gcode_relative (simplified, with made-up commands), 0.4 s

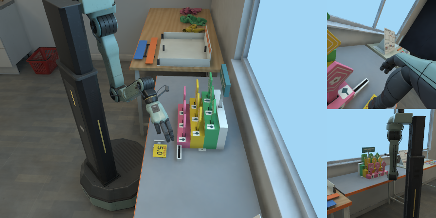R 61 -515 142, 9 -26 -96, -45 -87 19, 95, tips 20 -1 149, 31 113 150, 8 113 150, -13 48 79. Base. Camera -528 -1167 994, 51 59 -63, 75 -66 -1

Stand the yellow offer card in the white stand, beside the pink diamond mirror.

G91 G1 X-20.3 Y14.2 Z-39.2 A11.4 B1.7 C-11.7 S94.9
